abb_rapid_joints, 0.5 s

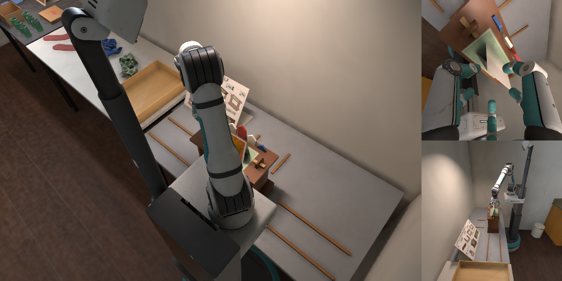R joints -58 26 102 -14 74 154, 343 345 451, 1 -43 -90, 2 -90 43, 75, tips 0 -46 146, 43 -14 147, 27 36 147, -27 37 146, -43 -14 147. Torso joints 893. Base. Camera -216 -271 1365, 40 46 -79, 67 -73 -9
MoveAbsJ [-58.1,26.1,102.5,-14.1,73.9,153.5], vmax, fine, tool0;
g_MoveTo 75.4;
Set_thumb [0.0,-45.9,146.3];
Set_index [43.3,-14.0,146.7];
Set_middle [26.6,36.5,147.0];
Set_ring [-26.7,37.5,146.4];
Set_little [-43.2,-13.9,146.7];
Set_torso [892.8];
Set_base [0.0,0.0,0.0];

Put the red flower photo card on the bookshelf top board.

MoveAbsJ [-58.6,25.9,101.6,-13.8,75.1,153.7], vmax, fine, tool0;
g_MoveTo 86.2;
Set_thumb [0.0,-52.9,146.3];
Set_index [50.3,-16.0,146.7];
Set_middle [30.6,42.5,147.0];
Set_ring [-30.7,42.5,146.4];
Set_little [-50.2,-15.9,146.7];
